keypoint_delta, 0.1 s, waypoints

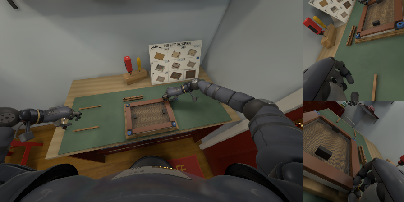R 112 602 425, -32 95 0, -95 -32 -2, 9, tips 17 29 106, 18 62 107, 6 43 73, -10 40 65, -21 39 59. L -404 499 212, 0 100 0, -67 0 -74, 8, tips 17 -31 106, 18 -64 108, 6 -44 74, -10 -40 66, -22 -39 59. Base. Head 0 55. Camera 1456, 0 82 57, 100 0 0

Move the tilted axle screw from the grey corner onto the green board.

R505504500479493500491494500t500504501i500496501m500501501r499500501l501500500 L500500500502499505496499498t500501500i500500500m500500500r500500499l500500500 B500500500 E499500
